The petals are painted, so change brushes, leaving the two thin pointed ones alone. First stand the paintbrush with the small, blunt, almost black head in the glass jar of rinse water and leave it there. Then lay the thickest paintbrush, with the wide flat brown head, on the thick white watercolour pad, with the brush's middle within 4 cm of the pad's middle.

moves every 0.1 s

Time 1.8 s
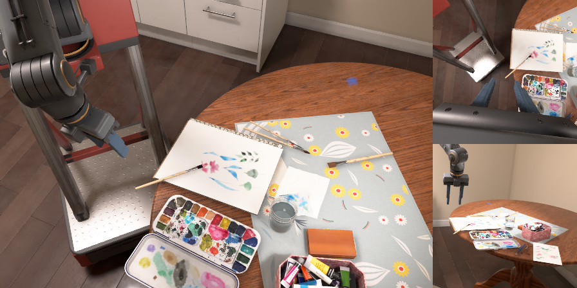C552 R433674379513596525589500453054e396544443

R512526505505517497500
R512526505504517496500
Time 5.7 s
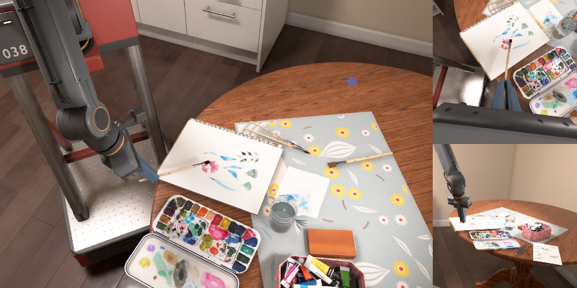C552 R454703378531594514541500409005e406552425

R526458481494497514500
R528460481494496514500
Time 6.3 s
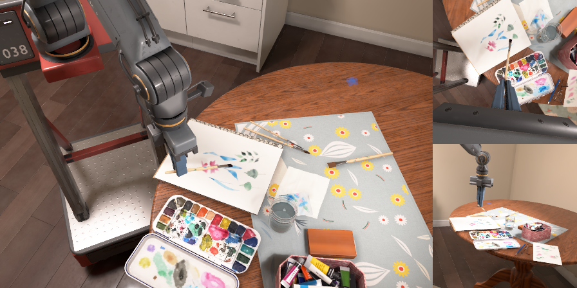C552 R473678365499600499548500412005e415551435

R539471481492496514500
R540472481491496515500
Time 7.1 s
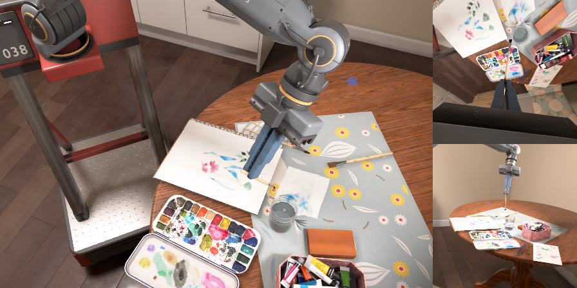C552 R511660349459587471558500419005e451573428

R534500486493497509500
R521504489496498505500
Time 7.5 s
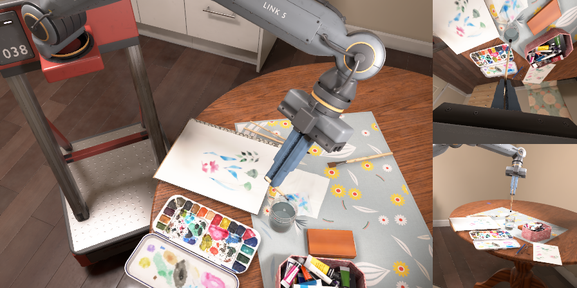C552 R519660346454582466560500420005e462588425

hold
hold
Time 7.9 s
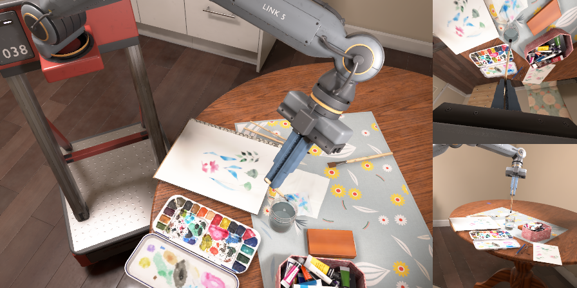C552 R519662345454582466560500420005e462588425

R499525498
R501533500
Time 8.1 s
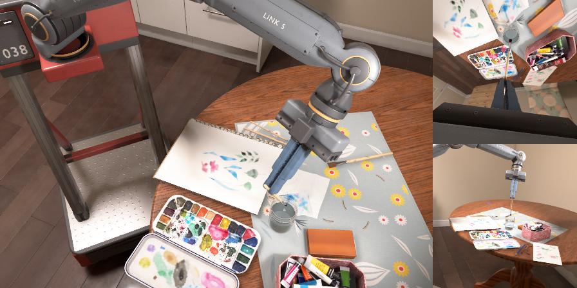C552 R518668345454582466560500420005e463589424

R503537501
R505537503
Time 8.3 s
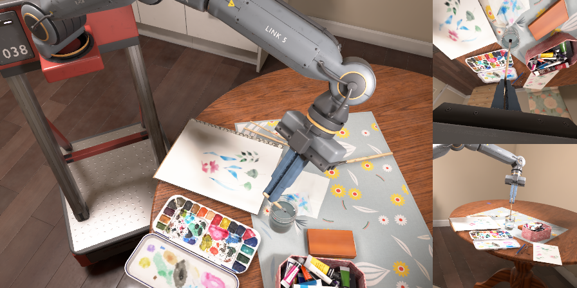C552 R519676345454582466560500420005e464592423

R506534504
R506530505
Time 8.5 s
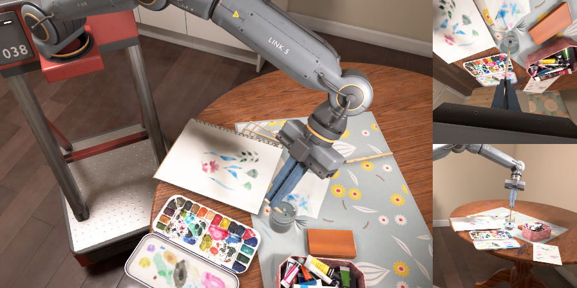C552 R521684346454582466560500420005e466595423

R505522504
R503514503
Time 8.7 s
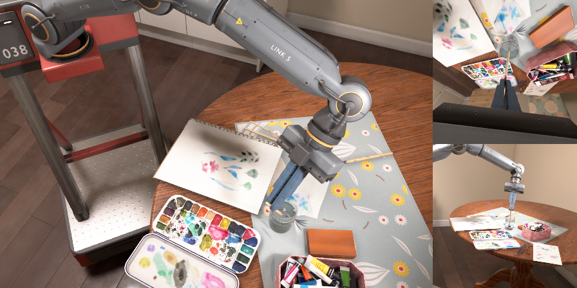C552 R522688347454582466560500420005e468597423

R502507501
hold
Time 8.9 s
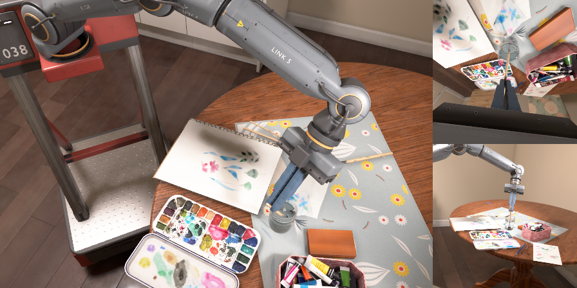C552 R522689347454582466560500420005e468598423

hold
R499499500
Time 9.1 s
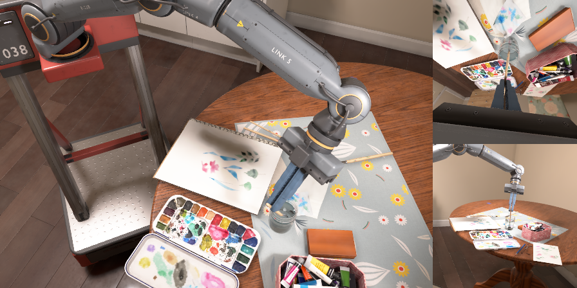C552 R522689347454582466560500420005e468598423

R499500500500500500531
hold
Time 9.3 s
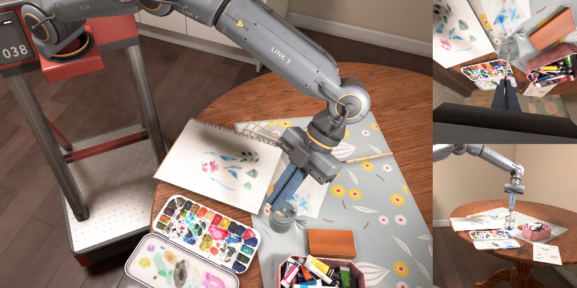C552 R522689347454582466560500420005e468598423

hold
R500499500
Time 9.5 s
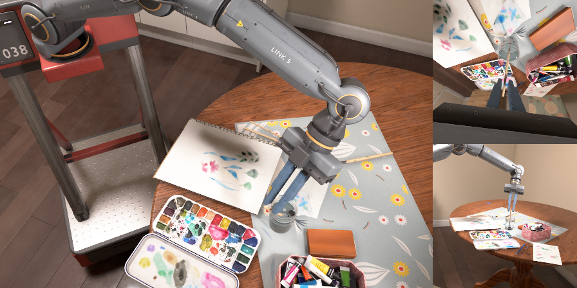C552 R522689347454582466560500420028e468598423

hold
hold
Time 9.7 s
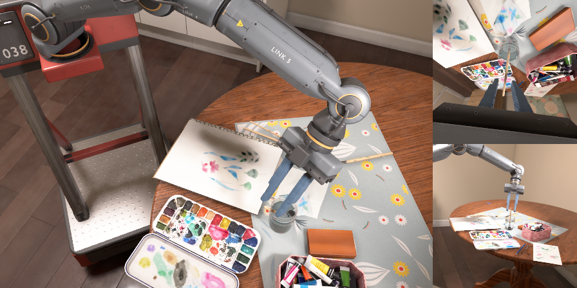C552 R522689347454582466560500420036e468598423

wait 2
R505494504
R512488510
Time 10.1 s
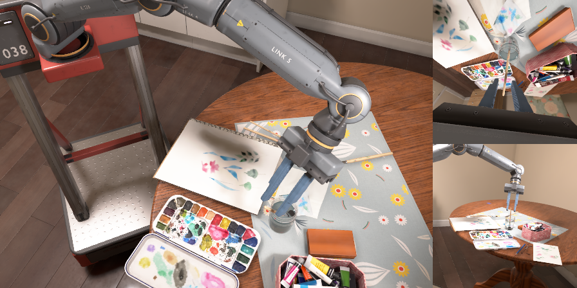C552 R522688348454582466560500420036e468598423

R523486520502502497500
R532489529505504494500
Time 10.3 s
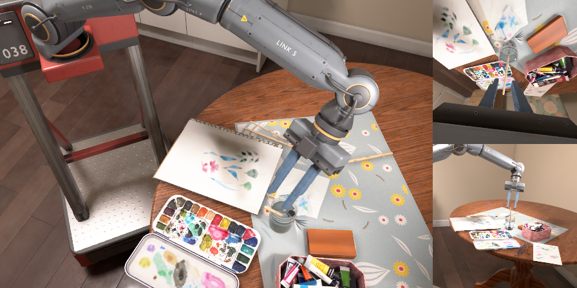C552 R527685351455583467559500419036e470599425

R537495534507505490500
R538502534509507487518
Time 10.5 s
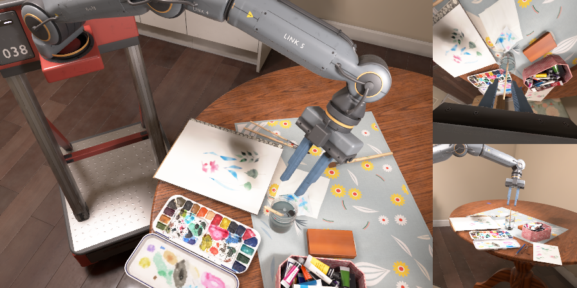C552 R535684359460588473556500417036e472601426

R538505535510508485500
R538509535510508484500
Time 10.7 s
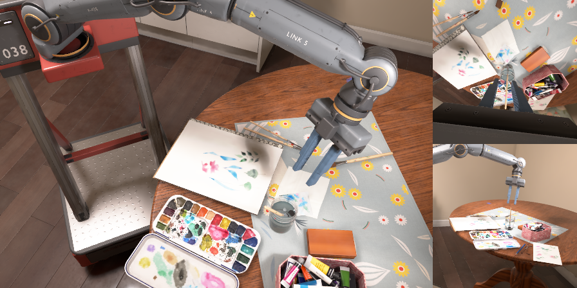C552 R543685366468593481551500414037e473603427

R538511534509508484500
R538512533508508484500
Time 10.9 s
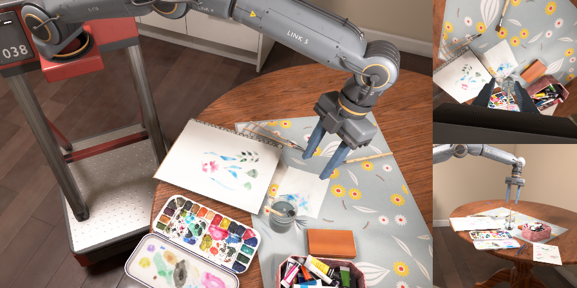C552 R551687373478597489546500411054e473603428

R538514533508508483500
R537514532508508483500
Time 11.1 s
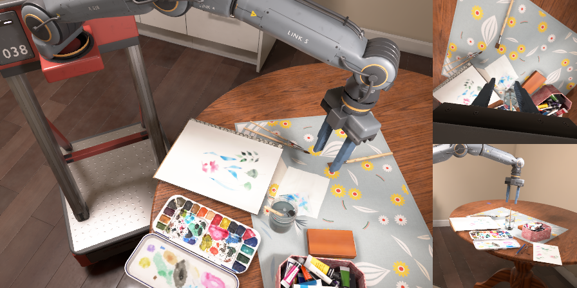C552 R559690380489599495541500409054e473602429

R538515531508508483500
R538516530507508483500
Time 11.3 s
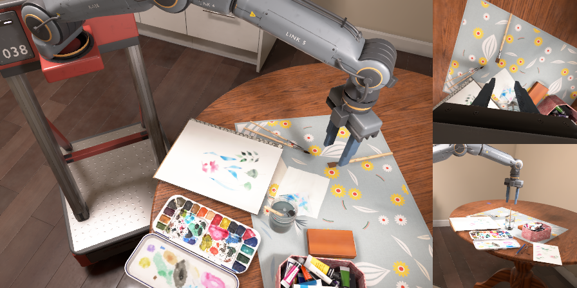C552 R568693387501600500535500406054e473600430

R537518529506508482500
R537520528505508482500
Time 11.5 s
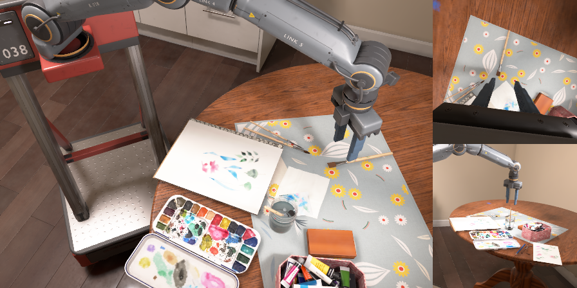C552 R576697393513599504530500405054e473599432

R536522526505508483500
R534523524504507486500
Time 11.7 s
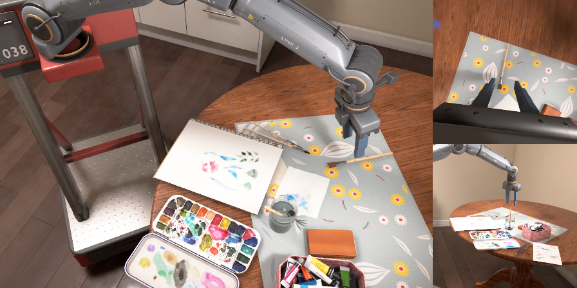C552 R583701399525596506524500403054e474598434

R525521517502504491500
R516517511
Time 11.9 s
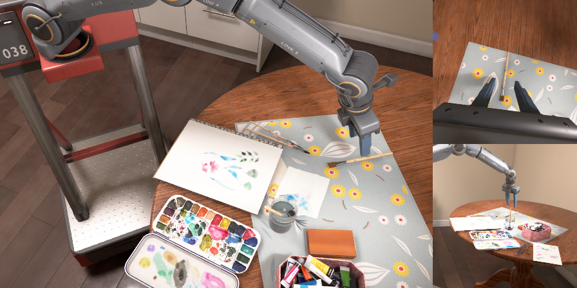C552 R589706403532594507521500402054e475600435

R507510505
R503503502
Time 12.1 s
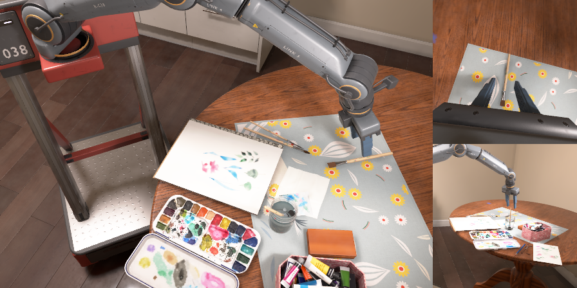C552 R591709404533594507521500402054e477603435

hold
hold
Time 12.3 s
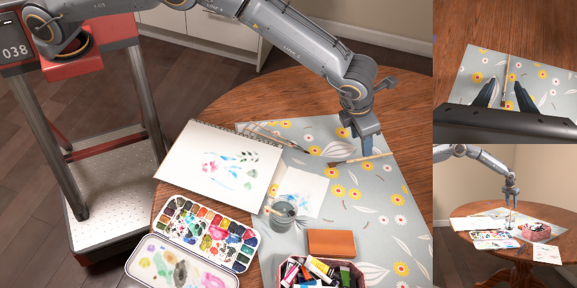C552 R591709404533594507521500402054e477603435

R502507498500500500482
R504516497
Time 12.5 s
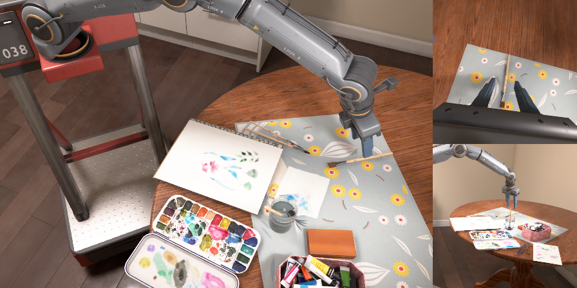C552 R592711404533594507521500402054e477604435

R508528498
R511532499
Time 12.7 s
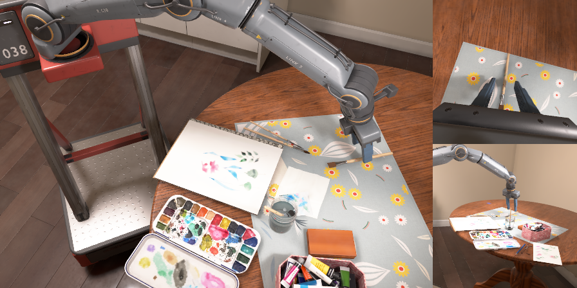C552 R594717403533594507521500402046e479609435

R510530501
R507519501
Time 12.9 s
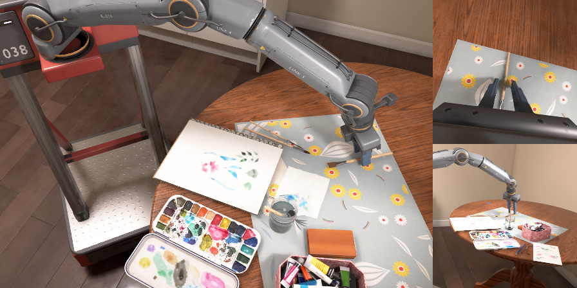C552 R595722403533594507521500402036e481615434

R504509500
hold
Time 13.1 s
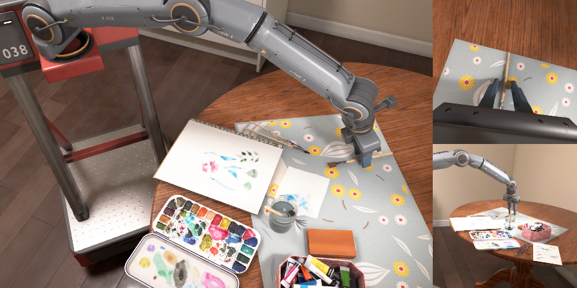C552 R597724403533594507521500402036e482618434

hold
R499500500500501499464
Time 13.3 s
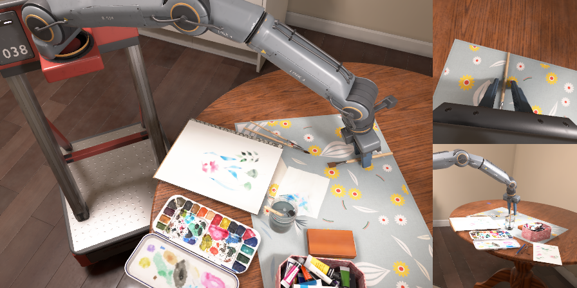C552 R597724403533594507521500402036e482618434

hold
R500499500500500500500
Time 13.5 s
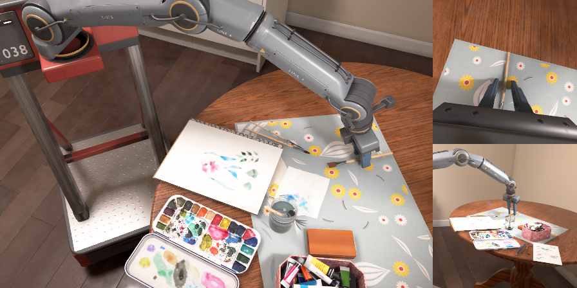C552 R596724403534594507520500402036e482617434

hold
hold
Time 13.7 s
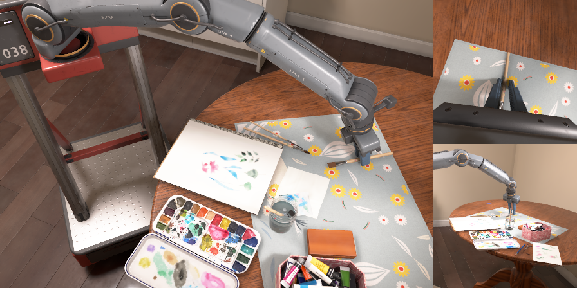C552 R596724403533594507520500402011e482617434

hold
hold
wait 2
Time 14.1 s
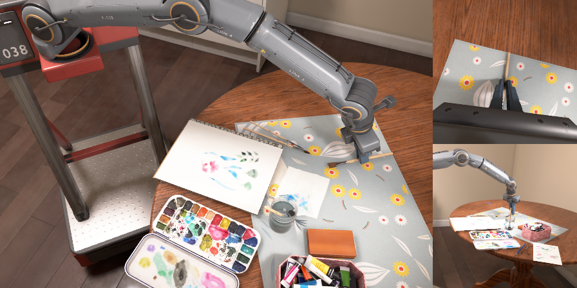C552 R596724403533594507520500402009e482617434

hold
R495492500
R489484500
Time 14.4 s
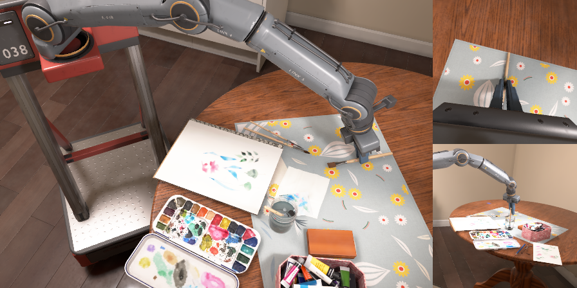C552 R596724404533594507520500402009e481615434

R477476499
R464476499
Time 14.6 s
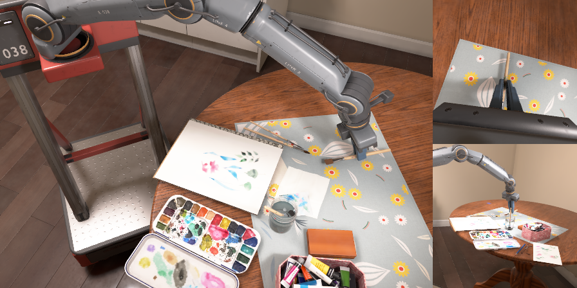C552 R592719403534594507520500402010e478607434

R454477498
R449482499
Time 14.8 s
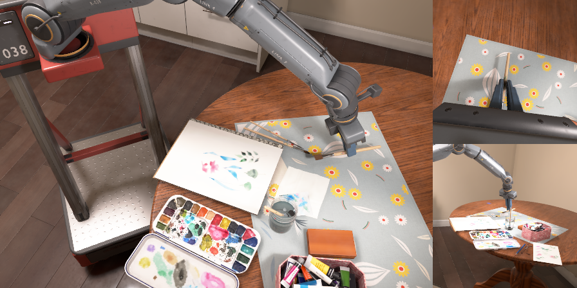C552 R582714403534594507520499402010e472596435

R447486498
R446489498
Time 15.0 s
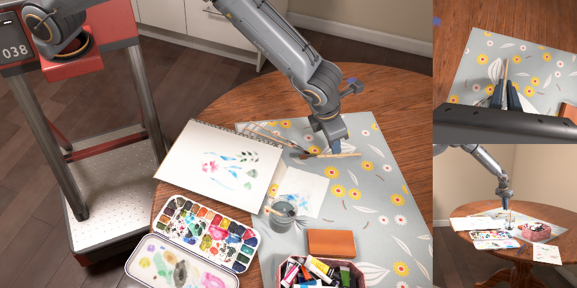C552 R571710403535594507520499402004e466586435

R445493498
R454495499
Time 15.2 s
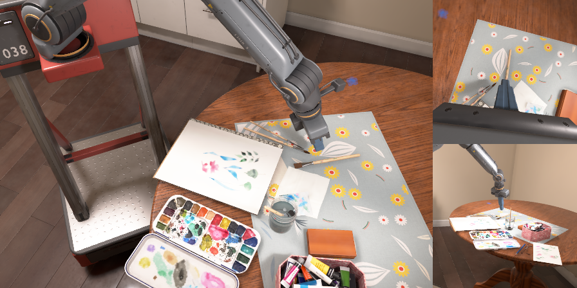C552 R559709403534594507520500402000e459578435

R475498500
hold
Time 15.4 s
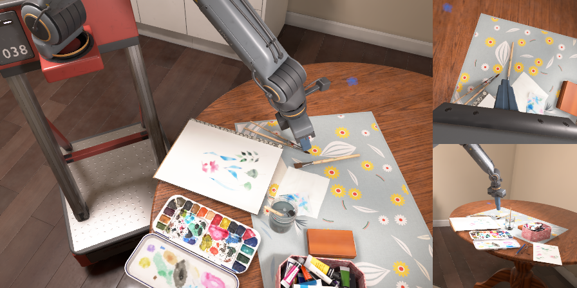C552 R553708403534594507521500402000e456574435

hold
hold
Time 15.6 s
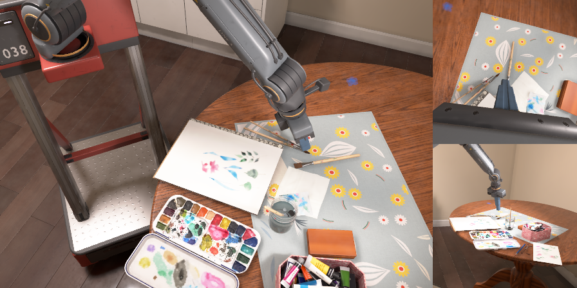C552 R553708403534594507521500402000e456574435

R507503500500500500536
R515507500
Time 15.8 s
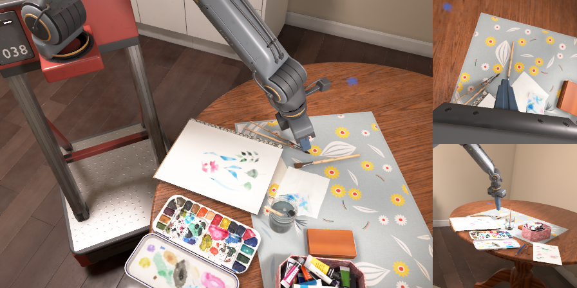C552 R553708403534594507521500402000e457575435

R526515501500501500500
R534521501
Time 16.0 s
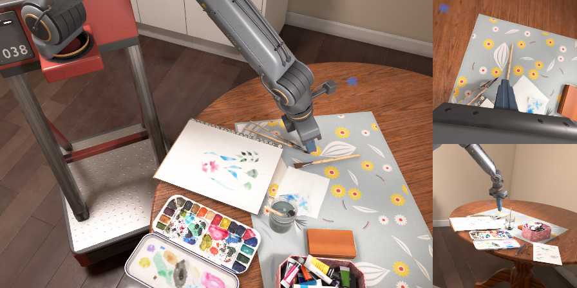C552 R559711403534594507520500402000e460579435

R535528502500501500500
R530528501
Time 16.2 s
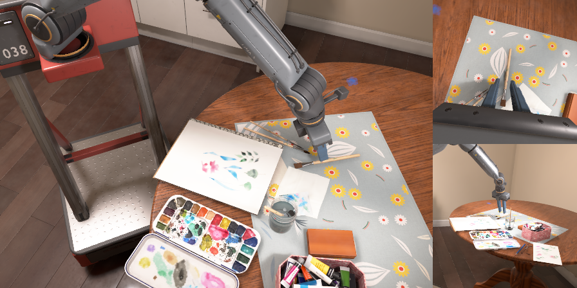C552 R566717403533594507520500402036e466586434

R521524501
R512516501
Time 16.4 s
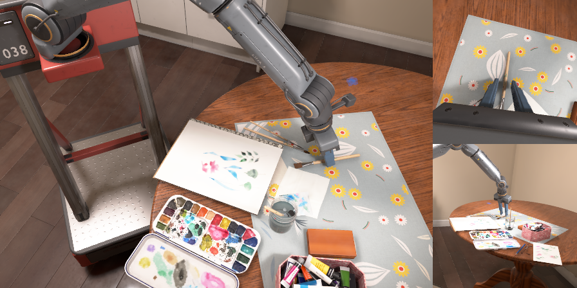C552 R571723403533594507519500402036e470593433

R505508501
hold
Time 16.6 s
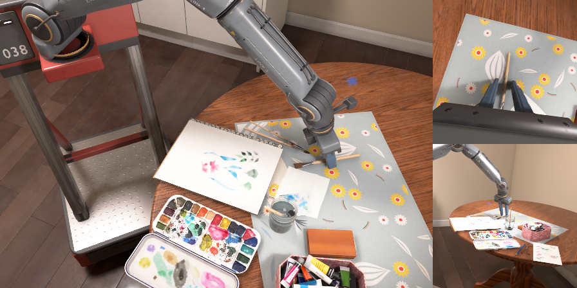C552 R573725403533594507519500402036e471595433

hold
R500500500500500500490
R500500500500500500490
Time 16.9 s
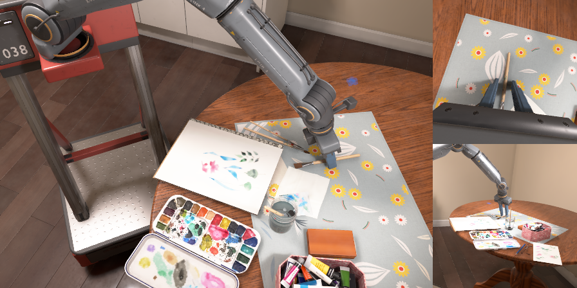C552 R573725403534594507519500402036e471594433

R500500500500500500490
hold
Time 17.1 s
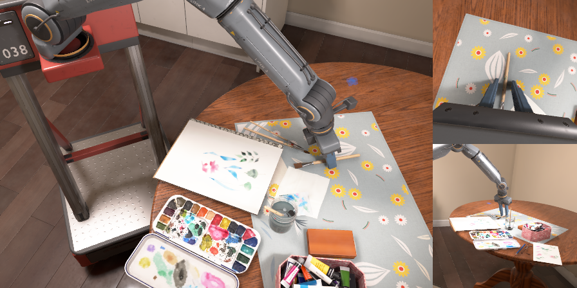C552 R573725403534594506519500402030e471594433

hold
R500500500500500500490
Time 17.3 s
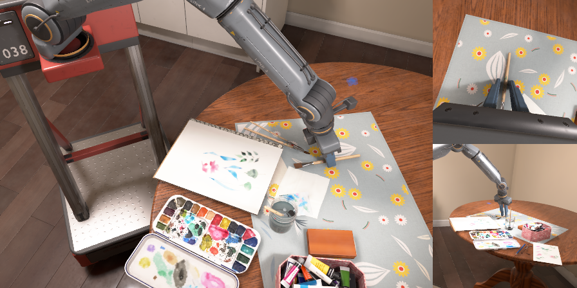C552 R573725403534594507519500402017e471594433

R500500500500500500490
R500500500500500500492
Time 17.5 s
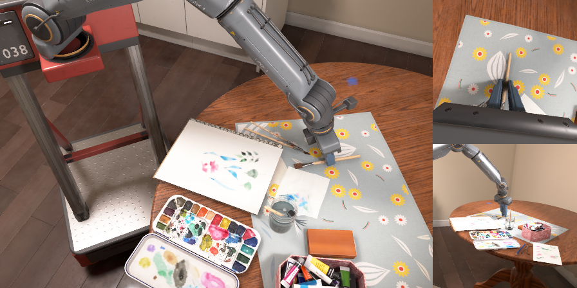C552 R573725403534594507519500402016e471594433

R500500500500500500492
R500500500500500500495
